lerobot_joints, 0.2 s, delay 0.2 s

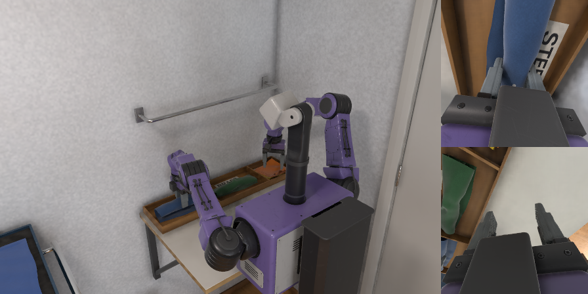R joints 158 17 -1 101 -1 -67 71, 499 -326 152, 0 0 -100, -76 -65 0, 66. L joints 113 -13 11 47 17 -78 131, 642 79 40, 0 0 -100, 100 1 0, 39. Torso joints 679. Base. Camera -599 695 1001, 74 -50 -45, -57 -82 -3
{"right_j1.pos": 157.8, "right_j2.pos": 17.3, "right_j3.pos": -0.6, "right_j4.pos": 101.1, "right_j5.pos": -0.7, "right_j6.pos": -67.0, "right_j7.pos": 71.3, "right_grip.pos": 70, "left_j1.pos": 113.4, "left_j2.pos": -13.2, "left_j3.pos": 10.5, "left_j4.pos": 47.1, "left_j5.pos": 16.9, "left_j6.pos": -77.8, "left_j7.pos": 130.5, "left_grip.pos": 41, "t1.pos": 678.7, "forward.pos": 0.0, "left.pos": 0.0, "turn_left.pos": 0.0}

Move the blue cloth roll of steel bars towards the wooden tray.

{"right_j1.pos": 157.9, "right_j2.pos": 17.3, "right_j3.pos": -0.6, "right_j4.pos": 101.2, "right_j5.pos": -0.8, "right_j6.pos": -66.9, "right_j7.pos": 71.2, "right_grip.pos": 70, "left_j1.pos": 122.3, "left_j2.pos": -13.4, "left_j3.pos": 11.3, "left_j4.pos": 62.8, "left_j5.pos": 15.7, "left_j6.pos": -68.7, "left_j7.pos": 128.1, "left_grip.pos": 31, "t1.pos": 678.9, "forward.pos": 0.3, "left.pos": 0.0, "turn_left.pos": 0.0}
